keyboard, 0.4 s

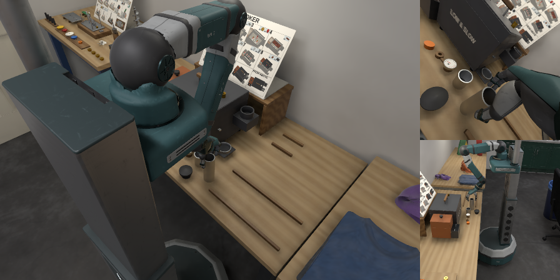R 2 796 701, 0 100 0, 50 0 86, 63, tips 15 8 124, 21 86 125, 4 86 126. Base. Camera 1658, 1 70 71, 100 -1 0

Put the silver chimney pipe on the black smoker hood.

> x14 thumb 0 8 1 index 0 -9 0 middle 0 -8 0
